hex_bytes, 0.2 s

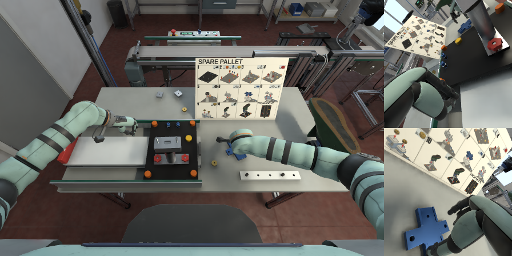R 206 663 367, 0 100 0, 52 0 85, 46, tips 13 -1 105, 13 79 105, 5 36 62. L -248 598 384, 0 100 0, -87 0 -50, 0, tips 11 -34 99, 20 -39 105, 5 -39 104. Base. Head 0 54. Camera 717, 0 82 57, 100 0 0

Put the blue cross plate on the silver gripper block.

8018038238008008006E0800800800800800800800800800800800800800800800FFF81977378E7E38517BF7F384F7BF800800800800800
